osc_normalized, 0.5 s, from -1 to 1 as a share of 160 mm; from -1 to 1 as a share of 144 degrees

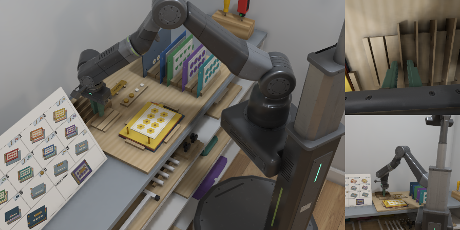R 403 514 845, 0 0 -100, 87 49 -1, 17. Base. Camera -764 841 1961, 63 -35 -69, -49 -87 -1

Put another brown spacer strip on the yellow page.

[-0.003, -0.003, -0.008, 0.000, 0.000, 0.000, 1.00, 0.000, 0.000, 0.000]
